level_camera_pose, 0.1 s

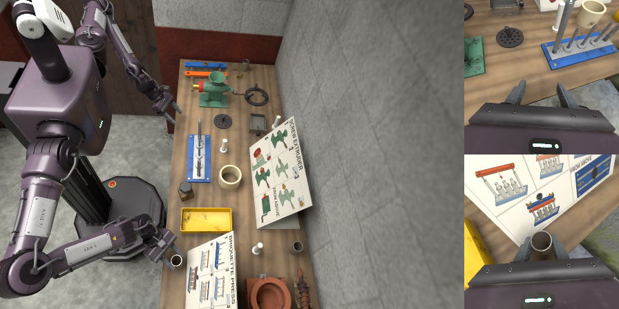R -78 1105 232, 59 71 -39, -56 0 -83, 40. L -149 1087 913, 67 71 -24, -34 0 -94, 64. Base. Camera 1162, 10 83 54, 99 -12 0
R480776308559571461444500417040 L463772478567571476466500406064 B500500500

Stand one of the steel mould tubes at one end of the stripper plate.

R482769310560570462447500415001
